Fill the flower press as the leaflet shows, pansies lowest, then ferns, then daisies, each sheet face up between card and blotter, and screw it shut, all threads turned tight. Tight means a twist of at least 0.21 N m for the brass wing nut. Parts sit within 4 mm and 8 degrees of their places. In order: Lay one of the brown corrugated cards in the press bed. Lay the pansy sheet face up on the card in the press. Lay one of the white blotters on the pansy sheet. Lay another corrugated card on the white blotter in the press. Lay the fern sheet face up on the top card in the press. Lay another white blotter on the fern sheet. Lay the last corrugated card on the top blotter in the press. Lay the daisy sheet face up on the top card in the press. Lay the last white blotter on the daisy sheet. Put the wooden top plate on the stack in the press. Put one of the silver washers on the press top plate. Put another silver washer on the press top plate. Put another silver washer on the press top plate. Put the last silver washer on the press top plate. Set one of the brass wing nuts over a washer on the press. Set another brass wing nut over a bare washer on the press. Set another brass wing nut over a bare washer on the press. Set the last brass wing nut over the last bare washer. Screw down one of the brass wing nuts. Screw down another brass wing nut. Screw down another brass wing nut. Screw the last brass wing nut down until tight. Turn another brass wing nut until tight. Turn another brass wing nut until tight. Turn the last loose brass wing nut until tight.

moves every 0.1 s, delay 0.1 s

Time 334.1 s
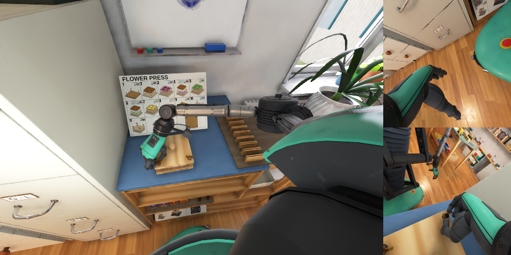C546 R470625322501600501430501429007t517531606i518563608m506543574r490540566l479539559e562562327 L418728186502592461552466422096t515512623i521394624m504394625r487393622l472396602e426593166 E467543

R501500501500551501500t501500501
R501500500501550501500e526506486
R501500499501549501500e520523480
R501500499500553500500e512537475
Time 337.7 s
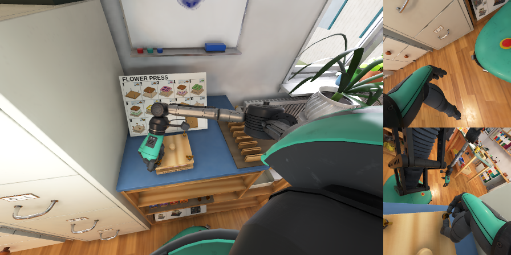C546 R470625322500600501453501412007t517531607i518563608m506543574r490540566l479539559e555568326 L418728186502592462552466422096t515512623i521394624m504394625r487393622l472396602e426593166 E467543

R501499501500558501500
R501499501501557501500t501500500e540496487
R501500500501556501500e531512479
R501500499501555501500e521530471
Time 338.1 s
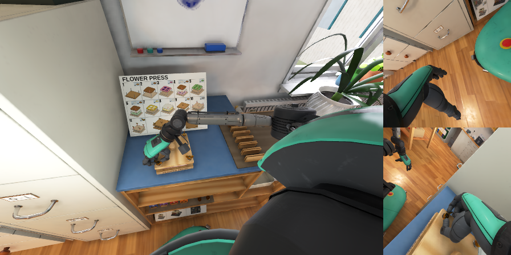C546 R470625322501600500404501473008t517531606i518563608m506543574r490540566l479539559e573566322 L418728186502592462552466422096t515512623i521394624m504394625r487393622l472396602e426593166 E467543

R502500499501556501500e510538468
R501500499501559500500
R501499500501560500500
R501499500502560500500
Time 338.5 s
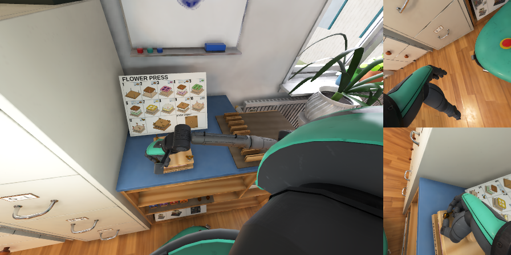C546 R470625322500600499413501550008t517531606i518563608m506543574r490540566l479539559e578578310 L418728186502592462552466422096t515512623i521394624m504394625r487393622l472396602e426593166 E467543

R501499500502560500500t501501500
R501498499502557500500
R500490499
R500483500500501499500t500501500
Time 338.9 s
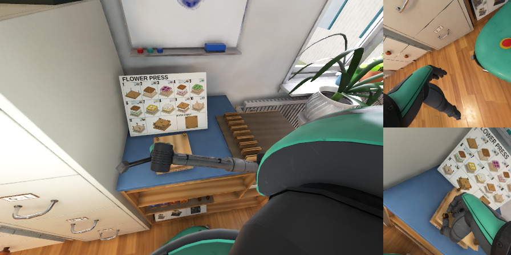C546 R471625322498600500474500597008t518531607i518563608m506543574r490540566l479539559e565594300 L418728186502592461552466422096t515512623i521394624m504394625r487393622l472396602e426593166 E467543

R500484501500471499500
R500493502500452499500e538469522
R500499501500442499500e542461524
R499499501499440500500e535456526
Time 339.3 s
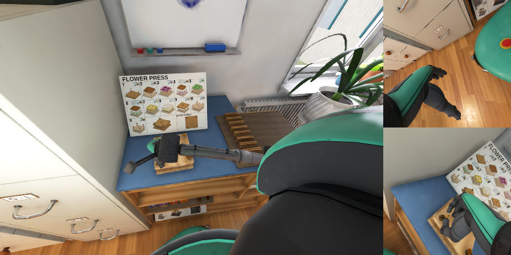C546 R470620322500600501435500576007t518531607i518563608m506543574r490540566l479539559e569589304 L418728186502592461552466422096t515512623i521394624m504394625r487393622l472396602e426593166 E467543

R499500500498441500500
R498499500498442501500e509465523
R498499500498443502500e497466526
R499498501498445502500
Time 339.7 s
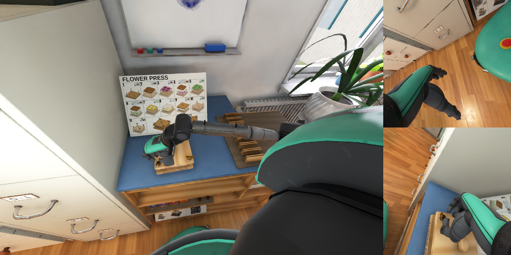C546 R470621322501600501400501505007t518531607i518563608m506543574r490540566l479539559e578574314 L418728186502592462552466422096t515512623i521394624m504394625r487393622l472396602e426593166 E467543

R499499501499445501500e475490518
R499499499498442500500
R498499499498440500500
R499499498498439500500
